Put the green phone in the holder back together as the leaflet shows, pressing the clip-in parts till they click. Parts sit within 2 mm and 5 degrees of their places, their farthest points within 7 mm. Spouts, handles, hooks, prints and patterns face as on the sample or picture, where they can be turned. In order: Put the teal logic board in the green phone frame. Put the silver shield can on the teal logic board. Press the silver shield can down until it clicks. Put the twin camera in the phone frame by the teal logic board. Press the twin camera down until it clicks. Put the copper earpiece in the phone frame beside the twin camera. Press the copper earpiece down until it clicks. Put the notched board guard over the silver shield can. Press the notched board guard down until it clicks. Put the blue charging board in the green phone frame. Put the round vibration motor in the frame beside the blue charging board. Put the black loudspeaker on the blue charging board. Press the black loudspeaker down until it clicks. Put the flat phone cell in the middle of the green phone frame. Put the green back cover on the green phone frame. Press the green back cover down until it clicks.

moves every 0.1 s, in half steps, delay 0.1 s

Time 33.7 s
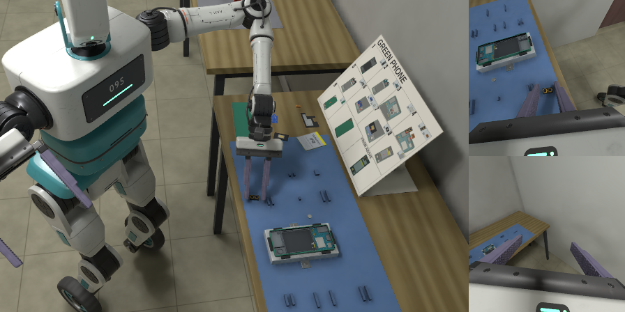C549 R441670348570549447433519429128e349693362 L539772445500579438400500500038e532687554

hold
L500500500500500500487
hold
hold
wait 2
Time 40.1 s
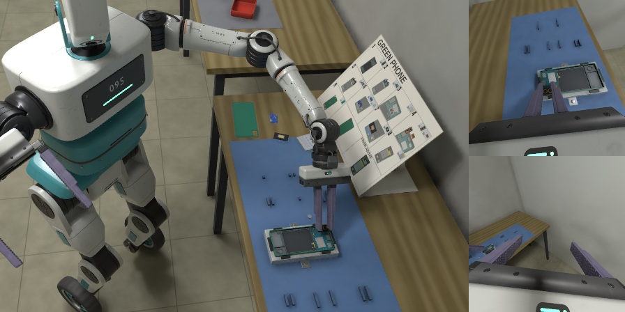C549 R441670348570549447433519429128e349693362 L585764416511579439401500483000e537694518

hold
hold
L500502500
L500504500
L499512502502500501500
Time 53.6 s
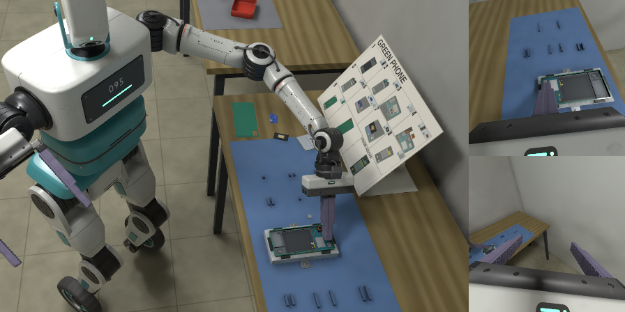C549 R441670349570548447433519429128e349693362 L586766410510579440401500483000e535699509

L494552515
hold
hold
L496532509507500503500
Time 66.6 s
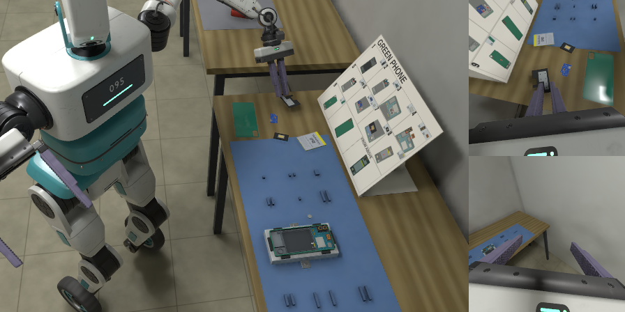C549 R441670348570549447433519429128e349693362 L567766547528579446411500455017e481686601

L510484396498506499500
L507486397499506502500
L508488395500508500500
L510490396498508499500
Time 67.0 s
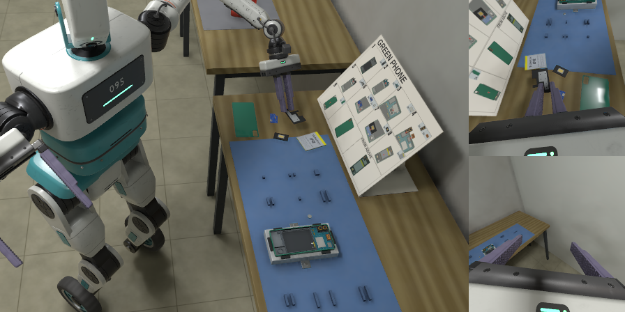C549 R441670348570549447433519429128e349693362 L569762524525579444409500459017e491687597

L510490396498506499500
L510490396500506500500
L510490396500506500500
L510492396500506500500
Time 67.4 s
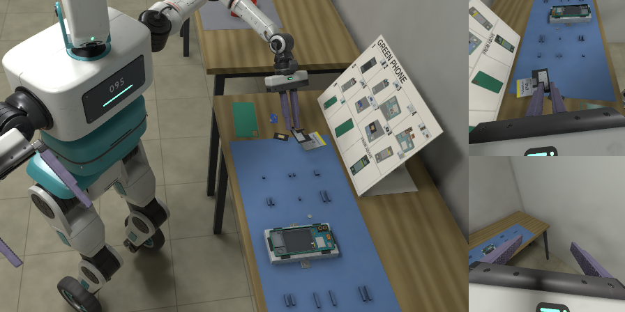C549 R441670348570549447433519429128e349693362 L571760501522579443407500464017e505692590

L510494396498506499500
L510494396498508499500e563520441
L509494398500508500500
L510494396501506498500
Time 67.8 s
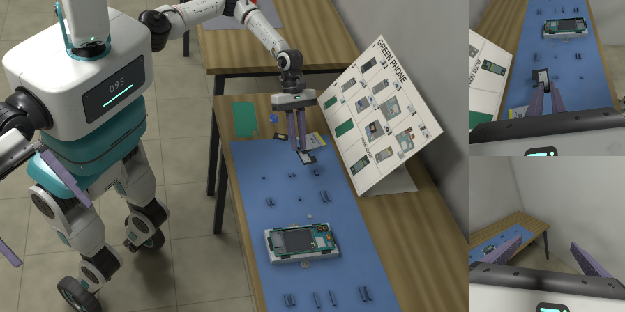C549 R441670348570548447433519429128e349693362 L573759478518579441405500470017e519696576

L510498396501506498500
L510498396500506500500
L509500398500506500500
L510500396498506499500
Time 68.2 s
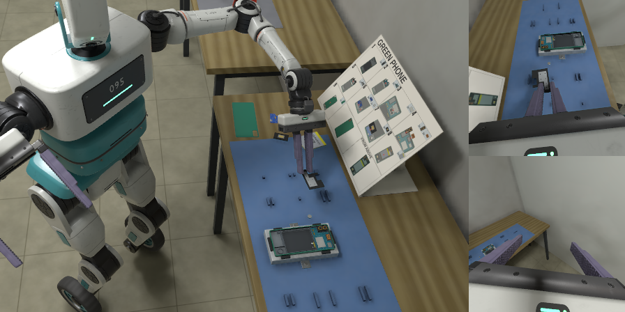C549 R441670348570549447433519429128e349693362 L575758455515579441403500474017e530700558

L510502396498506499500
L509506398499506497500e525504407
L509508404501506498500
L509510415500506500500
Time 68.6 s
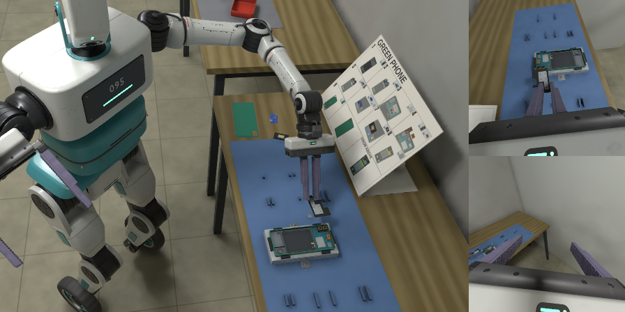C549 R441670348570548447433519429128e349693362 L577759432513579440402500479017e536702537

L506514431498504499500
L505516446499502497500
L505516467
L502516484
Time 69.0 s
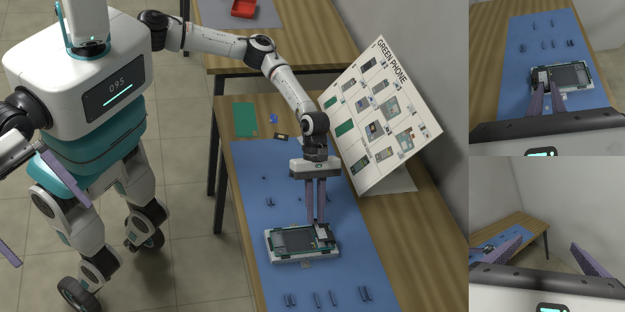C549 R441670348570549447433519429128e349693362 L578762418511579440402500482017e536704524

L500512494500500500500
hold
hold
hold
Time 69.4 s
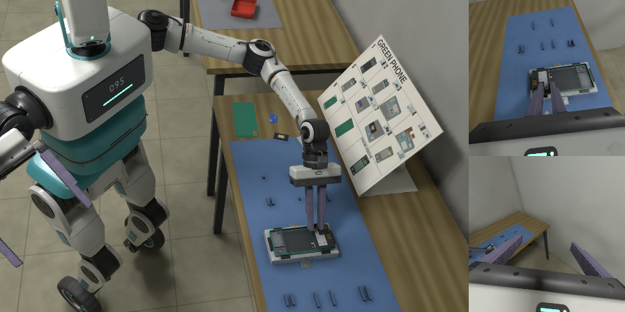C549 R441670348570549447433519429128e349693362 L579764416511579440402500482017e536705523

hold
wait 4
L502500501504502502500
L502500501508502501500
L501502498508502501500
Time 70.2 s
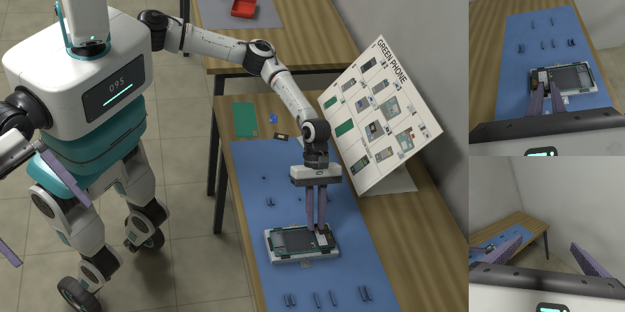C549 R441670348570549447433519429128e349693362 L579764417510581442401500483017e536704522

hold
L500502500502500501500
hold
hold
hold
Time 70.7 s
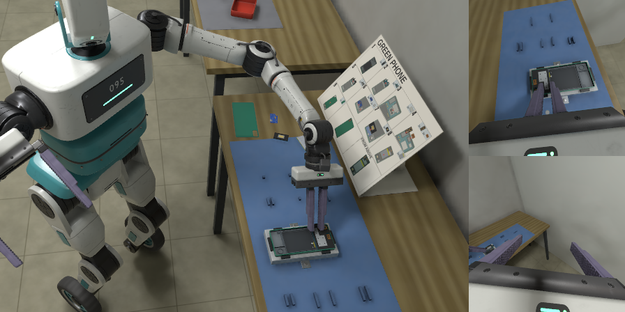C549 R441670348570549447433519429128e349693362 L579765416509582444401500484017e536704520

hold
hold
hold
L500500500500500500505
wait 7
L509500484
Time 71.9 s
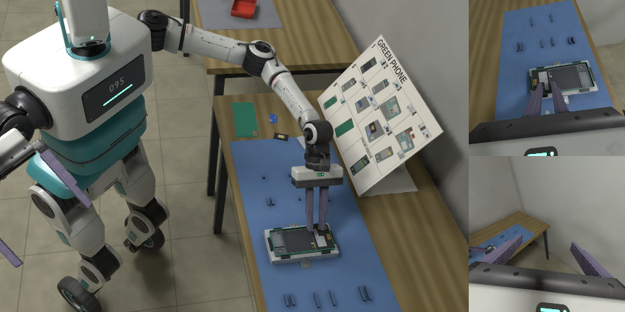C549 R441670348570549447433519429128e349693362 L579765416509582444401500484022e536704520

L517500470
L520500463
L518500466
L511498479
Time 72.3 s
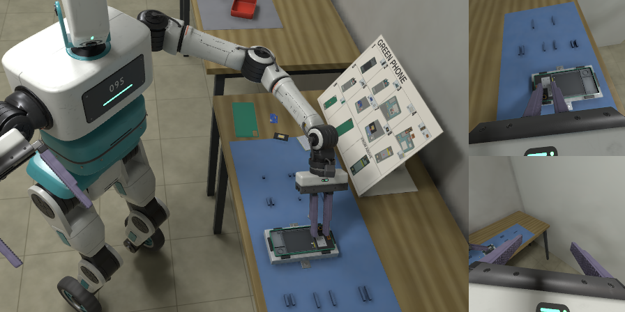C549 R441670348570549447433519429128e349693362 L582765410509582444401499484022e534704509

hold
hold
L500500500500500500490
hold
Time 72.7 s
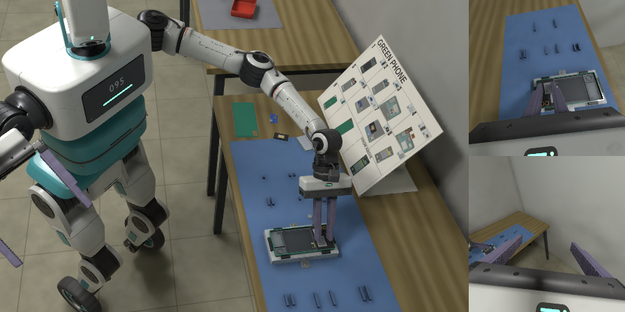C549 R441670348570549447433519429128e349693362 L583764408509582444401500484022e534704508

L500500500
hold
hold
hold
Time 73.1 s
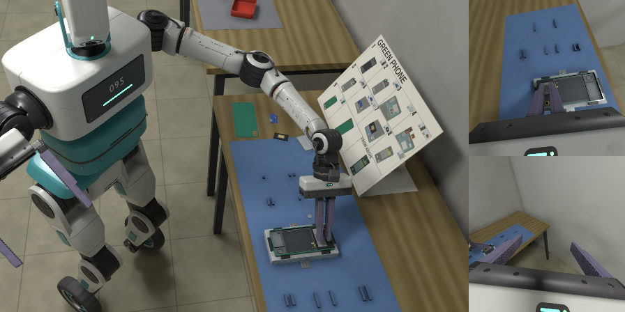C549 R441670348570549447433519429128e349693362 L583765408509582444401500484012e534704508

hold
L500504500
L499508502
L498520504502500501500
L499530508506500502500
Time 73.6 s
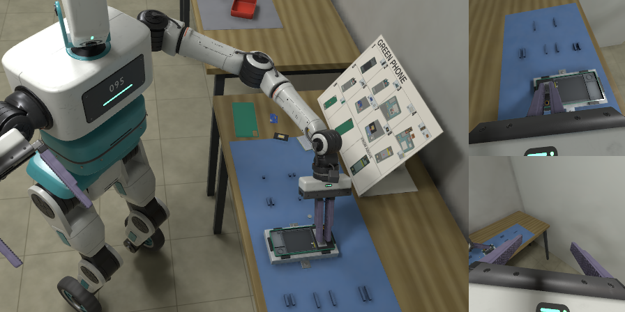C549 R441670348570548447433519429128e349693362 L583766409509582444401500484012e534704508

L497542512507500503500
L498550516509500504500
L498552516
hold
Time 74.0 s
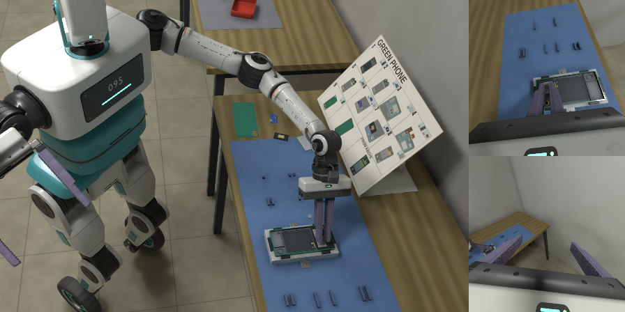C549 R440670349570548447433519429128e349693362 L583766409509582444401500484012e533705507

hold
L497534512507500503500
L500518506506500502500
L499502502504500502500
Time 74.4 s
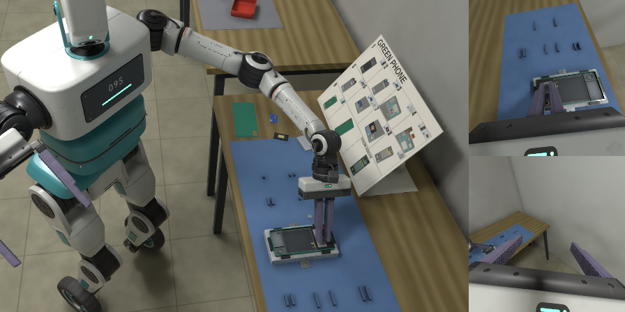C549 R441670348570548447433519429128e349693362 L583766409509582444401499484012e533705507

L499488502501500498505
L500478506501498498500
L498472516500494500500
L494474541502486501500
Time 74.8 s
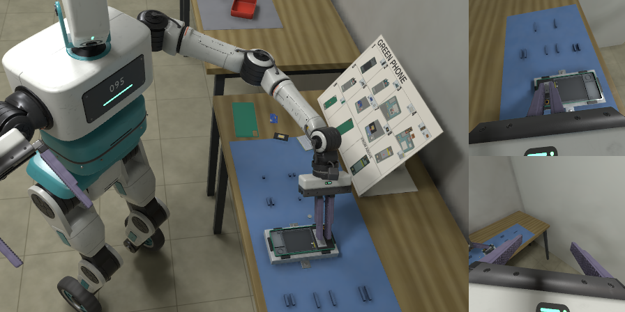C549 R441670348570549447433519429128e349693362 L583762410511582444402500481012e535703511

L490478563502480501500
L485482580502474501500
L480488591501472503500
L480490596501470503500
